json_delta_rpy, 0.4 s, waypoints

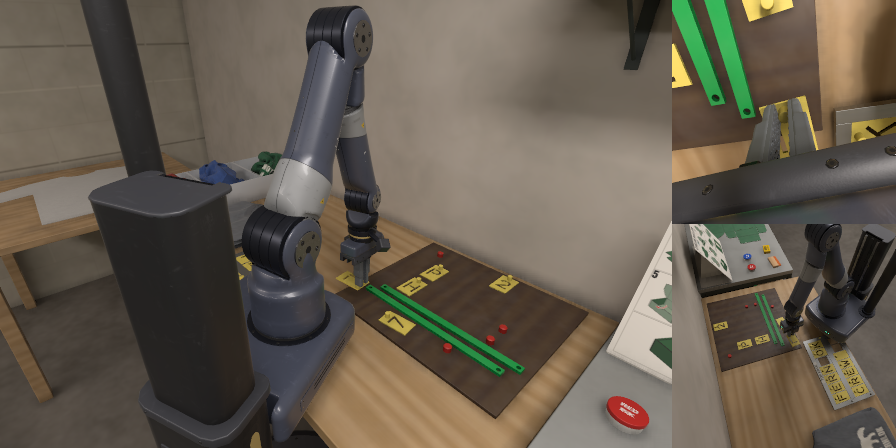R 314 -51 74, -2 -2 -100, -96 28 2, 11. Base. Camera -420 -342 625, 80 40 -45, 44 -90 -1

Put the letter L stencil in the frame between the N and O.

{"arm": {"position": {"x": 4.7, "y": 64.7, "z": 6.7}, "rotation": {"roll": 0.4, "pitch": 0.3, "yaw": 25.9}, "grip": 0.06}, "base": {"forward": -0.1, "left": 0.0, "turn_left": 0.0}}
